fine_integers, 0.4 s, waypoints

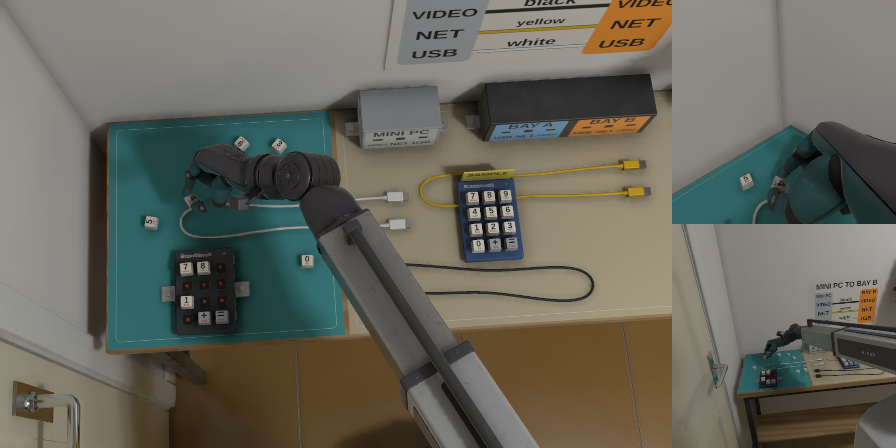R 776 279 70, -15 62 -77, 97 23 0, 0, tips 16 35 122, 16 63 122, 7 33 70, -8 29 65, -17 31 57. Base. Camera 322 224 1340, 26 -10 -96, -34 -94 1
77624,27921,6993,-15719,-19955,-5661,0,1589,3524,12156,1597,6256,12216,690,3303,7048,-808,2905,6453,-1693,3079,5686,0,0,0

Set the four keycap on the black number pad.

73401,29873,7336,-10659,-22358,-3861,0,1681,4551,11797,1764,5199,11918,683,3297,7013,-866,2929,6272,-1596,3082,5762,1,1,0
